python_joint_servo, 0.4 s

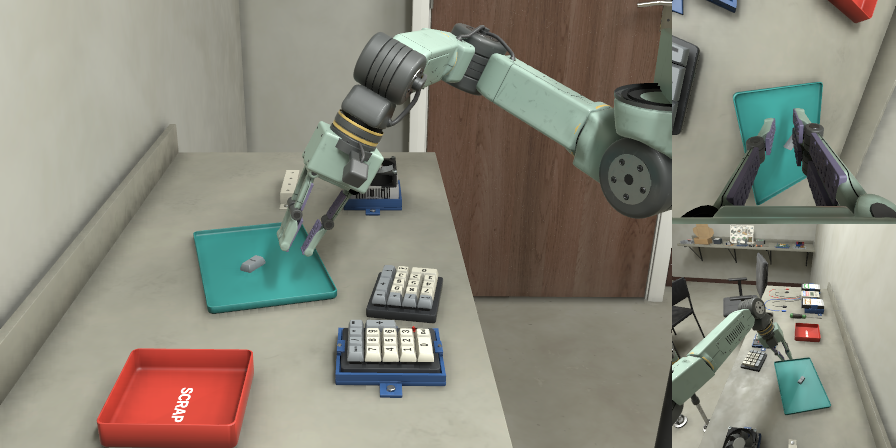R joints 48 104 -71 124 -93 83 -30, 686 149 78, 45 15 -88, 82 31 48, 22. Torso joints 572. Base. Camera 467 1071 498, 17 -91 -39, -98 -18 -1
arm.servo_j([0.831, 1.817, -1.248, 2.171, -1.621, 1.452, -0.524])
arm.gripper.move(0.022)
torso.move(0.572)
base.move(0.000, 0.000, 0.000)

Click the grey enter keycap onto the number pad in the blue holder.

arm.servo_j([0.651, 1.831, -1.399, 1.619, -1.371, 1.673, -0.326])
